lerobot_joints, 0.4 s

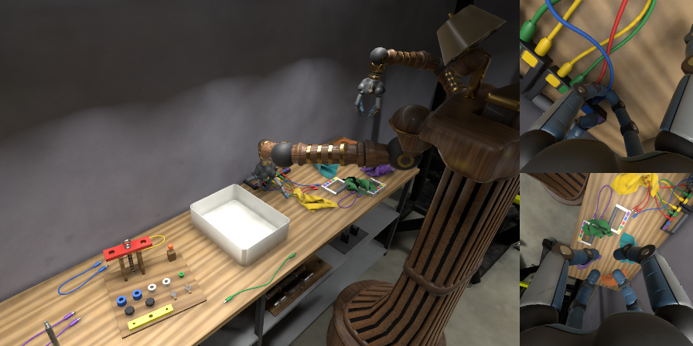R joints 45 105 -72 120 112 -97 90, 536 -125 486, 0 0 -100, 98 -20 0, 44, tips 0 -32 178, 31 0 179, 0 31 178, -32 0 179. L joints 41 78 -111 71 90 -62 44, 784 296 20, 3 -11 -99, -98 -22 0, 163, tips 0 148 155, 8 -2 177, 0 -34 132, -10 2 177. Torso joints 398. Base. Camera -480 1331 1170, 66 -52 -54, -59 -81 5
{"right_j1.pos": 45.1, "right_j2.pos": 105.1, "right_j3.pos": -72.2, "right_j4.pos": 120.0, "right_j5.pos": 111.6, "right_j6.pos": -97.2, "right_j7.pos": 90.4, "right_grip.pos": 22, "right_thumb_x.pos": 0.0, "right_thumb_y.pos": -31.7, "right_thumb_z.pos": 178.5, "right_index_x.pos": 31.5, "right_index_y.pos": -0.1, "right_index_z.pos": 178.6, "right_middle_x.pos": 0.2, "right_middle_y.pos": 31.4, "right_middle_z.pos": 178.5, "right_ring_x.pos": -31.7, "right_ring_y.pos": -0.1, "right_ring_z.pos": 178.7, "left_j1.pos": 41.2, "left_j2.pos": 78.4, "left_j3.pos": -111.0, "left_j4.pos": 71.2, "left_j5.pos": 90.0, "left_j6.pos": -61.8, "left_j7.pos": 43.6, "left_grip.pos": 83, "left_thumb_x.pos": 0.0, "left_thumb_y.pos": 148.2, "left_thumb_z.pos": 154.7, "left_index_x.pos": 7.9, "left_index_y.pos": -2.1, "left_index_z.pos": 176.7, "left_middle_x.pos": 0.1, "left_middle_y.pos": -34.2, "left_middle_z.pos": 132.3, "left_ring_x.pos": -10.1, "left_ring_y.pos": 1.8, "left_ring_z.pos": 177.4, "t1.pos": 398.2, "forward.pos": 0.0, "left.pos": 0.0, "turn_left.pos": 0.0}

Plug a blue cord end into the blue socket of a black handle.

{"right_j1.pos": 45.1, "right_j2.pos": 105.1, "right_j3.pos": -72.2, "right_j4.pos": 120.0, "right_j5.pos": 111.6, "right_j6.pos": -97.2, "right_j7.pos": 90.5, "right_grip.pos": 22, "right_thumb_x.pos": 0.0, "right_thumb_y.pos": -31.8, "right_thumb_z.pos": 178.5, "right_index_x.pos": 31.3, "right_index_y.pos": -0.1, "right_index_z.pos": 178.8, "right_middle_x.pos": 0.2, "right_middle_y.pos": 31.5, "right_middle_z.pos": 178.5, "right_ring_x.pos": -31.8, "right_ring_y.pos": 0.0, "right_ring_z.pos": 178.7, "left_j1.pos": 41.2, "left_j2.pos": 78.5, "left_j3.pos": -111.0, "left_j4.pos": 71.2, "left_j5.pos": 90.0, "left_j6.pos": -61.7, "left_j7.pos": 43.6, "left_grip.pos": 83, "left_thumb_x.pos": 0.0, "left_thumb_y.pos": 148.4, "left_thumb_z.pos": 154.5, "left_index_x.pos": 21.6, "left_index_y.pos": -2.8, "left_index_z.pos": 178.7, "left_middle_x.pos": 0.1, "left_middle_y.pos": -34.3, "left_middle_z.pos": 132.3, "left_ring_x.pos": -21.6, "left_ring_y.pos": 1.9, "left_ring_z.pos": 177.2, "t1.pos": 398.2, "forward.pos": -0.2, "left.pos": 0.0, "turn_left.pos": 0.0}
